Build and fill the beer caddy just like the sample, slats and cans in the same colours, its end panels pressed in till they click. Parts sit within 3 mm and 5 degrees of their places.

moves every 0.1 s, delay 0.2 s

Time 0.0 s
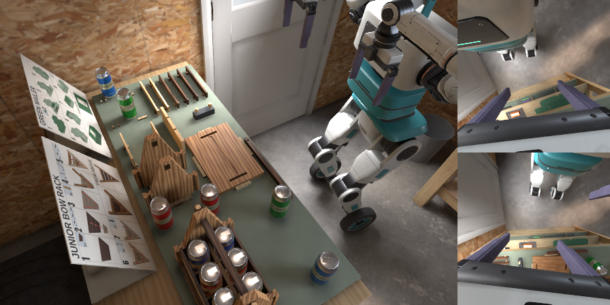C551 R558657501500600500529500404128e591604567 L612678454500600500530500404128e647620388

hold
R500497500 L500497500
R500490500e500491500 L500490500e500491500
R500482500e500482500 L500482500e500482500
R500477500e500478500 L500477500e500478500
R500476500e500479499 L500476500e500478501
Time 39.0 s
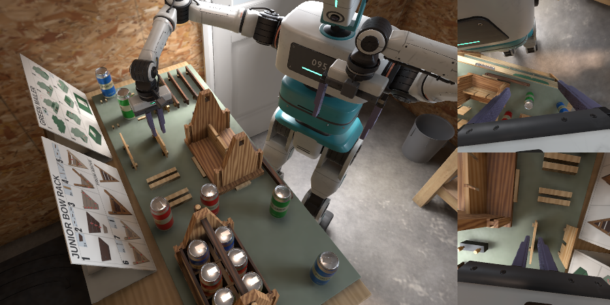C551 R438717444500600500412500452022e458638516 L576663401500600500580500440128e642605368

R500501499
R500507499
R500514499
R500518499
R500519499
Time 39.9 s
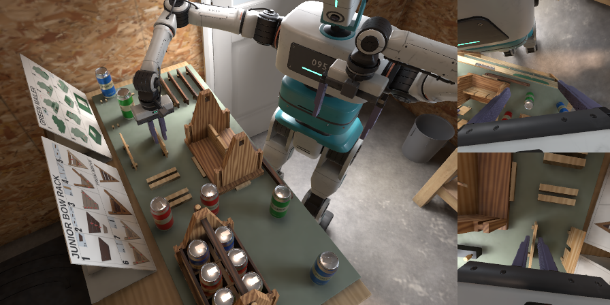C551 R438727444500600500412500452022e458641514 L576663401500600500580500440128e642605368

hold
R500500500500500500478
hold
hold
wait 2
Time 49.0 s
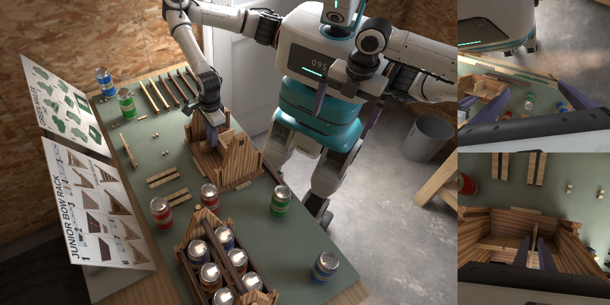C551 R486724438500600500452500588022e458633504 L576663401500600500580500440128e642605368

R500474500500496500500
R500462500500491500500
R499455500500487500500
R495455499500484500500
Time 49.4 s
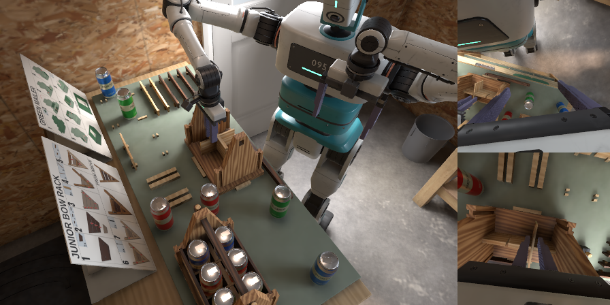C551 R485716439500600500448500585022e459631506 L576663401500600500580500440128e642605368

R491460499501483500500
R484470498501482499500e503492504
R478481497500482500500e502496504
R473492497500482500500e500501503
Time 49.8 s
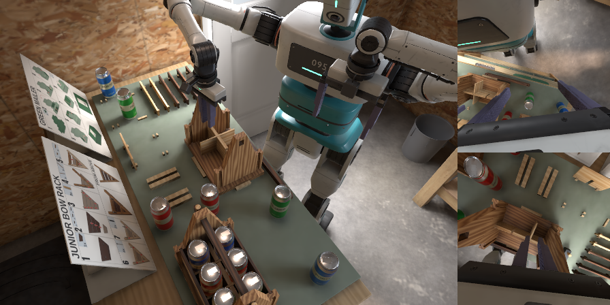C551 R482697438500600500428500570022e460627510 L576663401500600500580500440128e642605368

R469500496500482500500
R465506496500482500500
R463509495500481501500
R463511495500481501500
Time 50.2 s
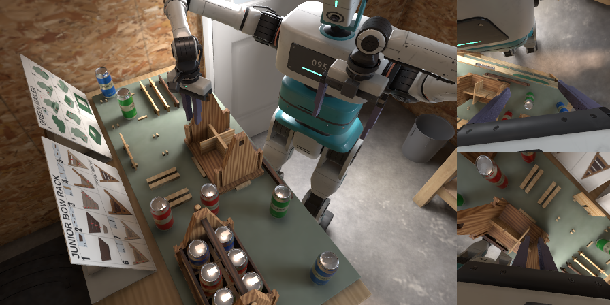C551 R470694437501600500412501547022e460627511 L576663401500600500580500440128e642605368

R463511495500482501500
R463511495500482501500
R463510495500481501500
R464510495500481500500
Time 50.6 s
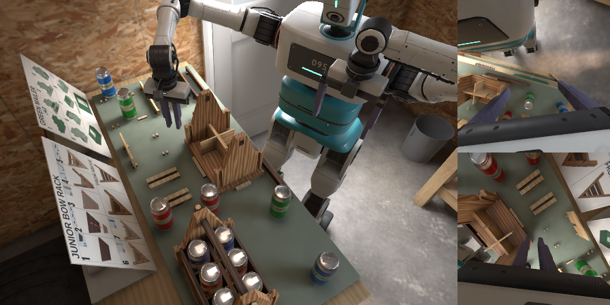C551 R453699435500600500402500521022e459630510 L576663401500600500580500440128e642605368

R464511495499482500500
R463511495499482501500
R463510495500482501500
R463511495500481501500
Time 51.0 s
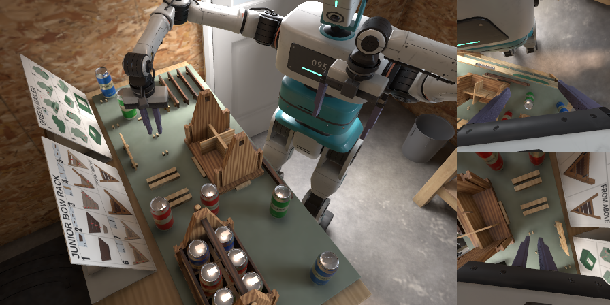C551 R437704433501600500400501492022e458633505 L576663401500600500580500440128e642605368

R463512495500481501500
R464514495499482501500
R468516495499484501500
R478518497500489501500
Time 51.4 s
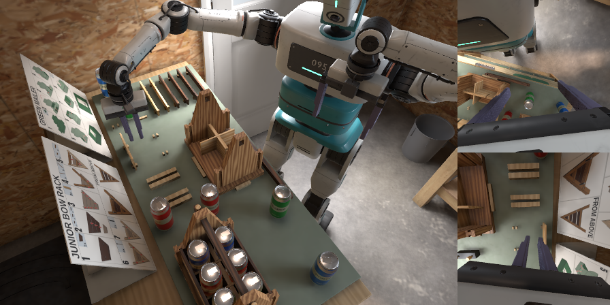C551 R420709431501600500406501465022e458637496 L576663401500600500580500440128e642605368

R489519498500494501500
R496512499
hold
hold
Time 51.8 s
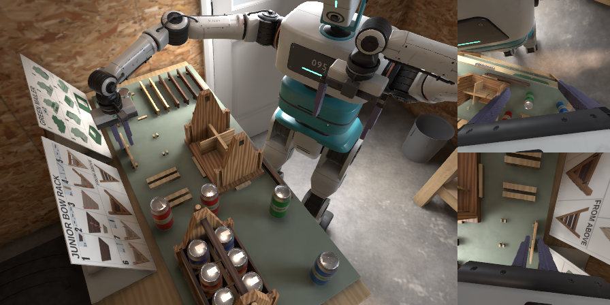C551 R412717430500600500413501451022e458642489 L576663401500600500580500440128e642605368

R500506499
R499514499
R499518499e500505495
R500518499500501500500
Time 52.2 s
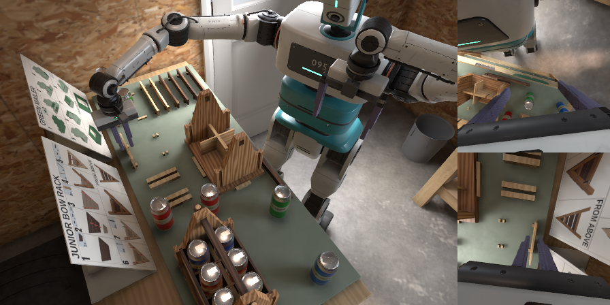C551 R412719429500600500412500452022e458643489 L576663401500600500580500440128e642605368

R500516499
R500514500
R500508500
hold
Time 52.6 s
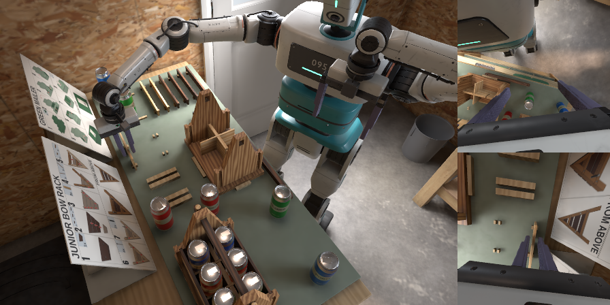C551 R412727429500600500412500452022e458645487 L576663401500600500580500440128e642605368

hold
R500500500500500500478
hold
hold
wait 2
